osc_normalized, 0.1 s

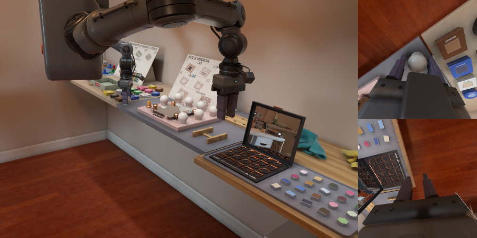R 430 -370 242, 0 0 -100, -95 -32 0, 30. L 273 547 27, 0 0 -100, 42 91 0, 59. Base. Camera -5 -1192 543, 31 89 -33, 95 -31 5

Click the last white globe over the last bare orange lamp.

[0.000, 0.000, 0.000, 0.000, 0.000, 0.000, 0.37, 0.000, 0.000, 0.000, 0.000, 0.000, 0.000, 0.60, 0.000, 0.000, 0.000]
